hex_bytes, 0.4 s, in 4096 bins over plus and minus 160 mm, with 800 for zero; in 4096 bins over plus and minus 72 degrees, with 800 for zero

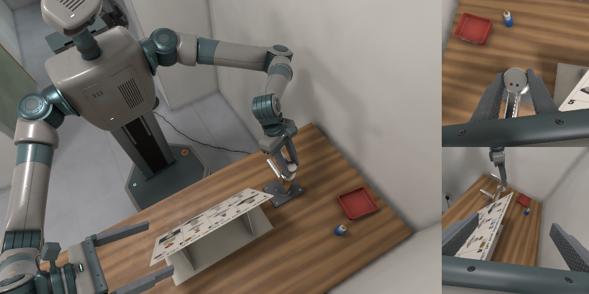R -201 633 116, 78 47 42, 58 -28 -76, 128. L 176 853 415, 36 87 -35, -70 0 -72, 41. Base. Camera 1078, -7 86 51, 100 8 0

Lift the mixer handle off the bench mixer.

8008008008008008000006E98707667EA7FE825C2B800800800
